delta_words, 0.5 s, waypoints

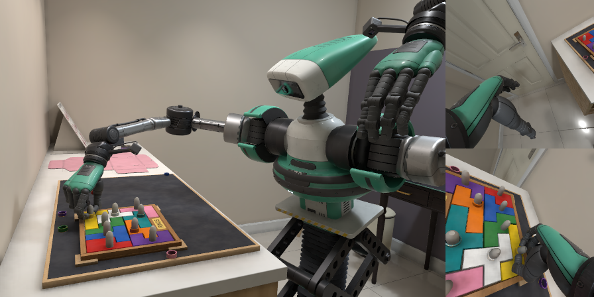R -324 319 796, 1 100 0, -19 0 -98, 8, tips 17 31 107, 18 62 108, 6 45 64, -10 42 58, -22 41 52. L 245 40 491, 0 100 0, 77 0 63, 96, tips 15 12 123, 21 -106 124, 4 -106 125, -13 -107 122, -28 -104 102. Base. Camera 348, 1 16 99, 100 -4 0

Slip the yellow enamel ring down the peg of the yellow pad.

R down 4 tipaway 0 close 2t500501500i500498500m500500500r500500500l500500500 L right 0 B500500500
